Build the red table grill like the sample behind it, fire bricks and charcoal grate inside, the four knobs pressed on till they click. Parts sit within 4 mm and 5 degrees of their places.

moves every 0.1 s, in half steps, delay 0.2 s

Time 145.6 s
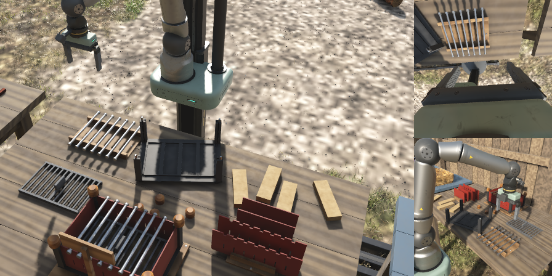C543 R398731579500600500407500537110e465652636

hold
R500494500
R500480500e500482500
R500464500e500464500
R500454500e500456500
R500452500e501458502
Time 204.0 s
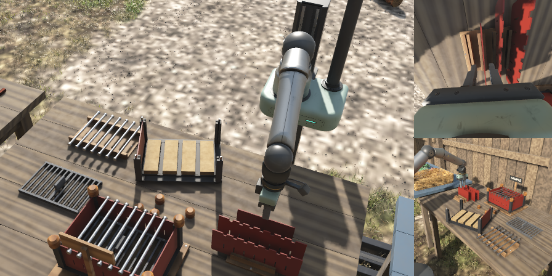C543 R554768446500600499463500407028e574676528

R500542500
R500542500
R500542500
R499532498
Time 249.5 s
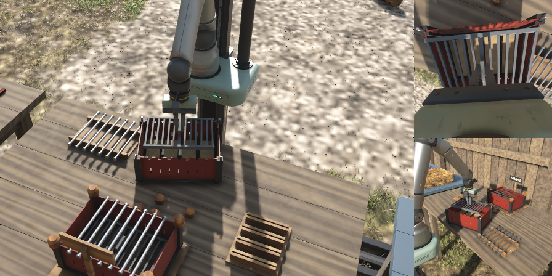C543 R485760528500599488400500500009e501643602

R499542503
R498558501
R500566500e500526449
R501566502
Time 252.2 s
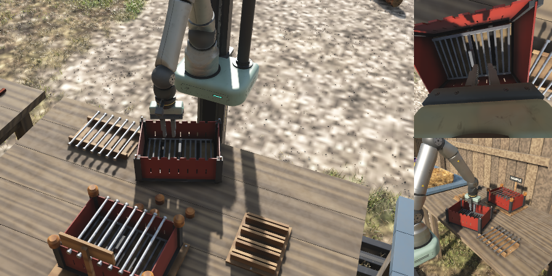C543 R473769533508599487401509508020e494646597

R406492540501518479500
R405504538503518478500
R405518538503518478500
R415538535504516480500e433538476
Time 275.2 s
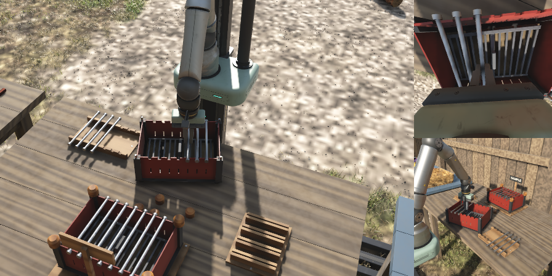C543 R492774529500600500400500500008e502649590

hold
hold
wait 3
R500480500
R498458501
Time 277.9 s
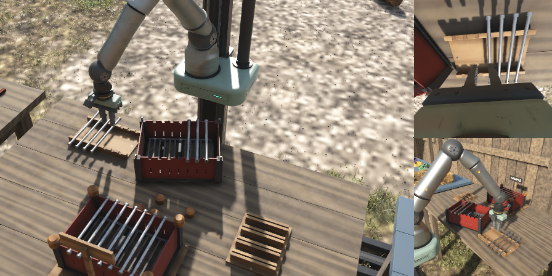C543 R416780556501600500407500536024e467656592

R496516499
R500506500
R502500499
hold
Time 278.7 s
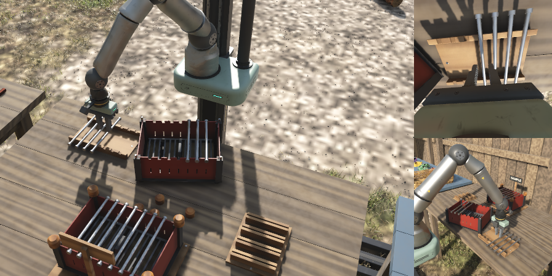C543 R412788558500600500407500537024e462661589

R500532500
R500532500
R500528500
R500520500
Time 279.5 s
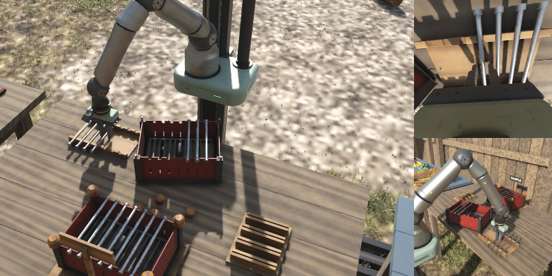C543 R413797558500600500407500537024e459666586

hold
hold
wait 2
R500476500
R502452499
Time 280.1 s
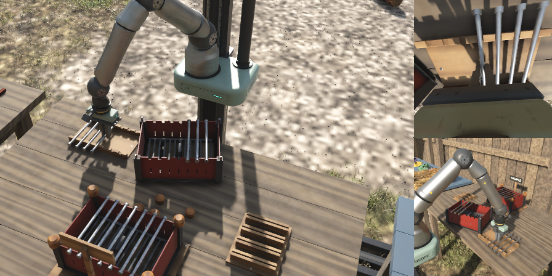C543 R413797558500600500407500537008e458665587

R513426496500498500500
R528414489502496499500
R549414482502494499500
R567426474500490500500
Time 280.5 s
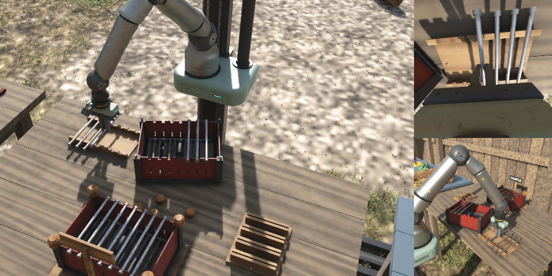C543 R414787557500600499407500536008e463660590

R580440467500488500500
R589454464500486500500
R594464460500484500500
R597472462502484499500
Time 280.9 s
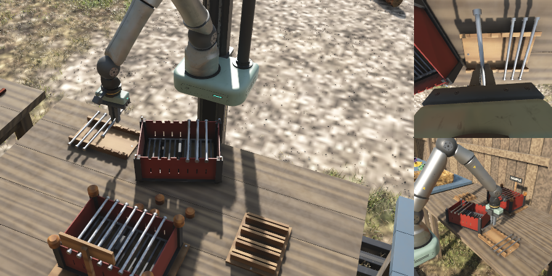C543 R427771552500600500405500530008e476650596

R598480459500486500500
R598484459500486500500
R599488461499484498500
R598492459499484498500
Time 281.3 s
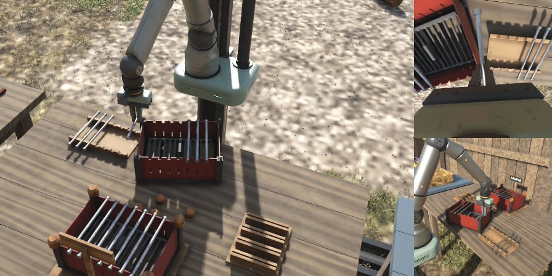C543 R449764543499600500402500519008e487646599

R598496459500486500500
R594500460500486500500
R580506469500488500500
R561514476500490500500e525508481
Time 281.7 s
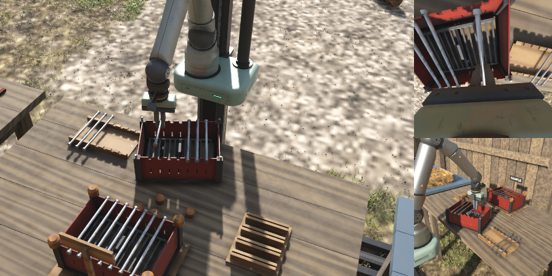C543 R470762534500600500400500508008e495645599

R537520486
R515522493499498498500
R502520499
R500516500
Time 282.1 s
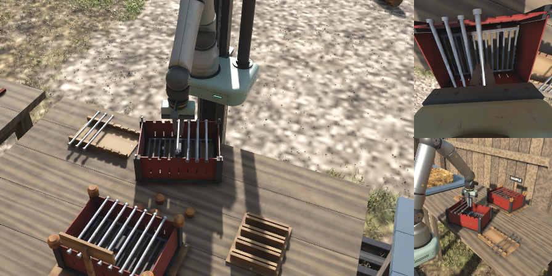C543 R484765529499600500400499500008e500646595

R500510500
hold
hold
hold
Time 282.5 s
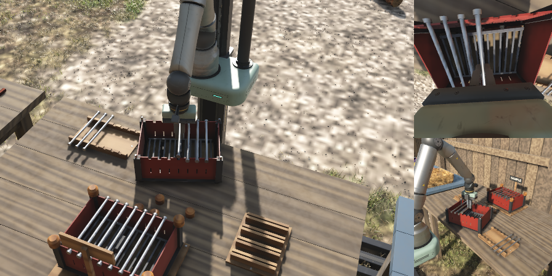C543 R485769529500600500400500500008e499648593

R500508500
R500516500
R500518500
R500514500
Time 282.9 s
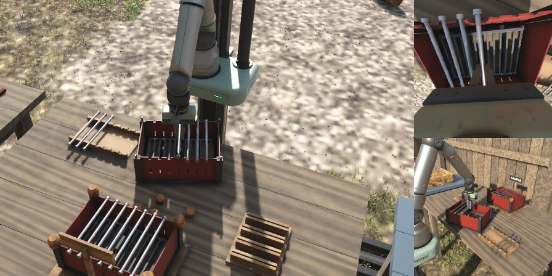C543 R485770529500600500400500500008e499648592

R500512500
R500512500
hold
hold
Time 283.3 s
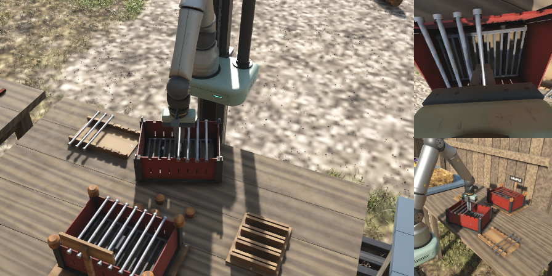C543 R485774529500600500400500500008e499649590

R500502500500500500512
hold
hold
hold
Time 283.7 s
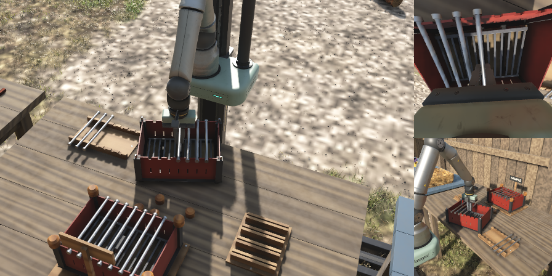C543 R485774529500600500400500500020e499650589

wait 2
R500478500
R498458501
R491452505500502500500
R476458510500504500500
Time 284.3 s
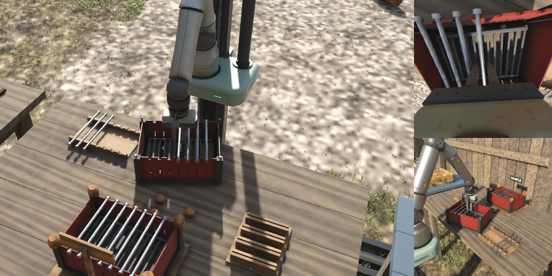C543 R485773529500600500400500500020e499649591

R448472521500506500500
R424488531500510500504
R411500536500512500500
R405508538500514500500
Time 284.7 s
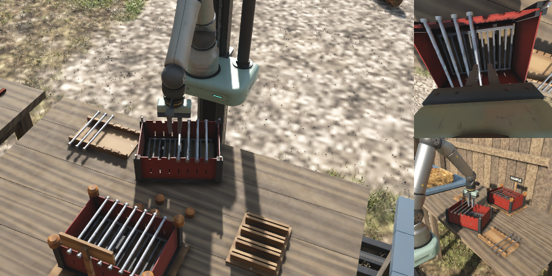C543 R479764531500600499400500503020e498645597

R403514538500514500500
R405516538502512499500
R406516540503512501500
R405518538501514502500
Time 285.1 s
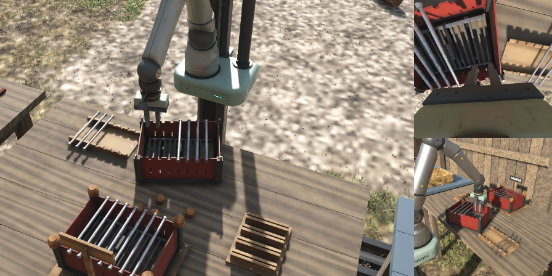C543 R458765539500600499401500513024e490646599

R405522538498514501500
R405524538500514500500
R408526539500512500500
R409528536501512502500
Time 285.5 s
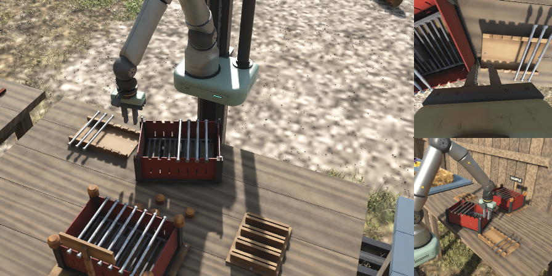C543 R437769548500600499403500522024e481648597

R411534536501512502500
R416542532500512500500
R431548527500510500500e449536481
R448548521501508502500e460534482
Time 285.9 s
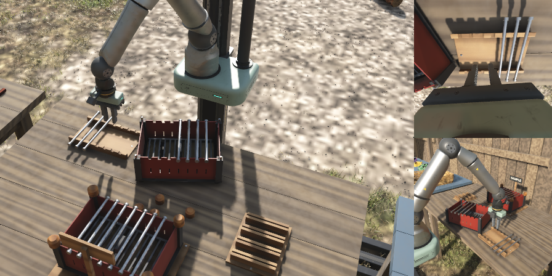C543 R417776556500600500405500532024e469654595

R470540512e472526486
R487530506e482518491
R496516501e492508496
Re497502499
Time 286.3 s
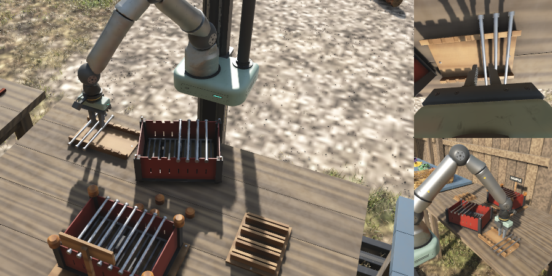C543 R405786561500600500407500537024e460661591

hold
hold
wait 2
R500514500
R500526500
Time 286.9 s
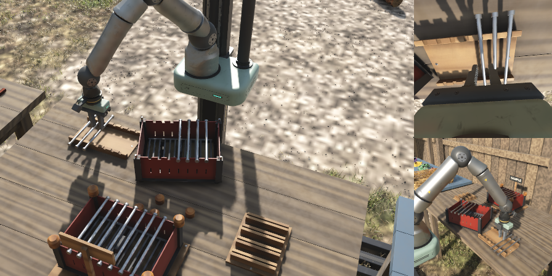C543 R405788561500600500407500537024e459662590

R500532500499500498500
R503532501
R501528502
R500518500
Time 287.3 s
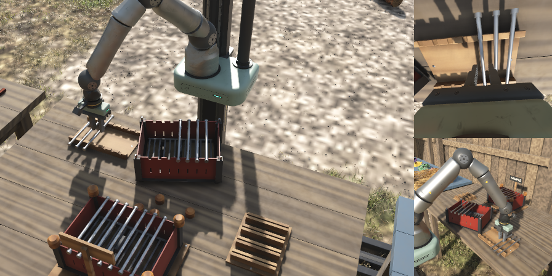C543 R405792561500600500407500537024e456665589

R500508500
hold
R500500500
R500500500500500500476
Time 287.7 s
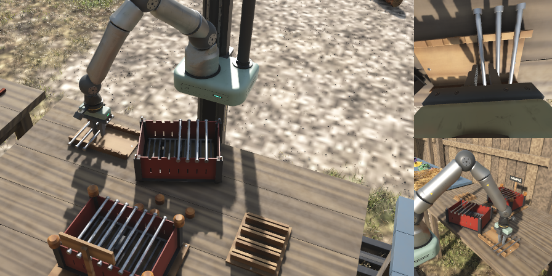C543 R405797561500600500407500537024e454667588

hold
hold
hold
hold
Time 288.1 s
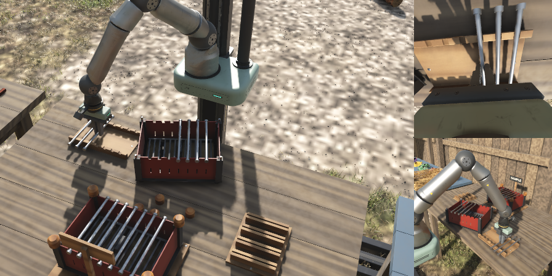C543 R405797561500600500407500537008e454667588

hold
R500476500
R502450499
R511424496
R523410488500496500500
R546412479500492500500
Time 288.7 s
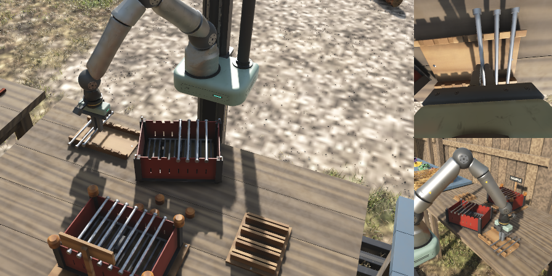C543 R406789561500600500407500537008e457664590

R566424472500490500500
R582440462500488500500
R590456460500486500500
R596468458500484500500
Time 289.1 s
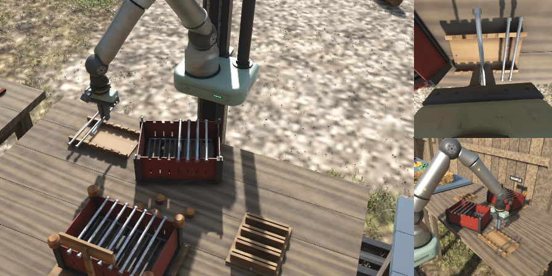C543 R417771556500600500405500531008e469653596

R597476455502484499500
R599484455502486499500
R599490455500486500500
R601494456499484498500
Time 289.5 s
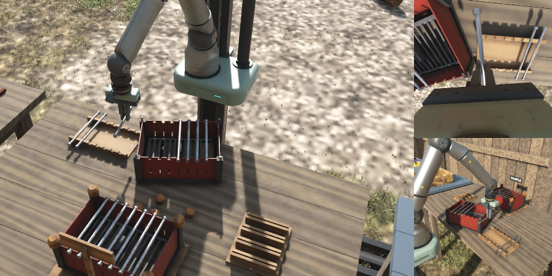C543 R438765546500600500402500520008e481647598

R599496457499484498500e541498491
R597500455500484500500e540502487
R594502459500486500500
R577504466500488500500
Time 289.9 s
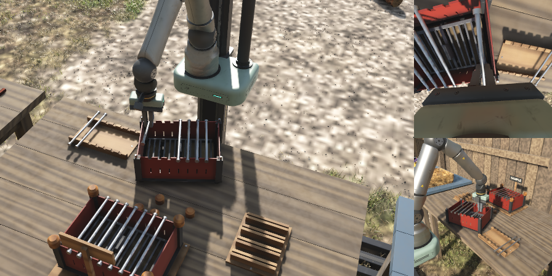C543 R460764536500600500400500509008e490646598

R558506472499490498500
R534512482
R516516492500498500500
R506518498
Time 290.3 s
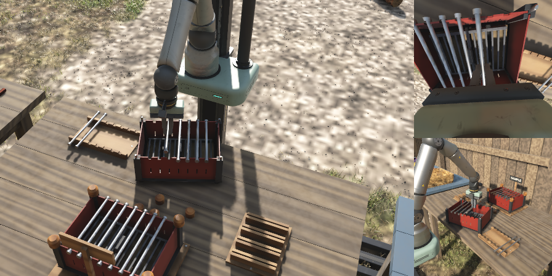C543 R476765529500600500400500500008e496647595

R500516500
R498510501
hold
hold
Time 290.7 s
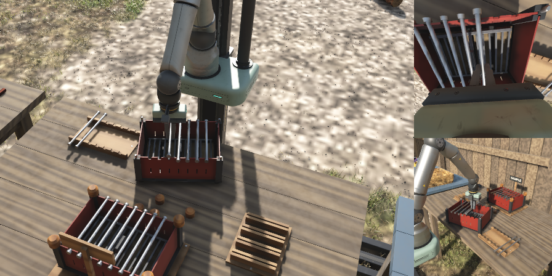C543 R477769529500600500400500500008e496648592

hold
R500508500
R500516500
R500518500
R500514500
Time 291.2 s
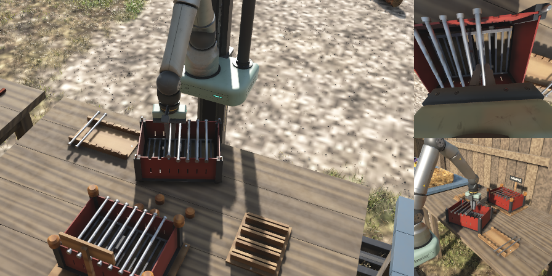C543 R477769529500600500400500500008e496649592

R500514500
R500512500
R500506500
hold
